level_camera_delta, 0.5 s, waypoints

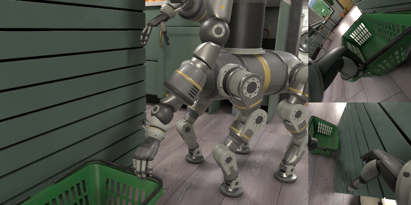R 8 51 1090, 0 100 0, -93 0 -36, 81, tips 13 -10 103, 18 89 104, 3 90 105, -11 90 102, -24 88 86. L -39 435 759, -3 100 -6, 51 7 86, 5, tips 13 -27 105, 18 -45 105, 3 -45 105, -11 -48 102, -23 -43 92. Camera 677, 0 26 97, 100 0 0

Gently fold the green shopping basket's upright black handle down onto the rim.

L500476500500500500511t500507500i500492500m500492500r500492500l500490500
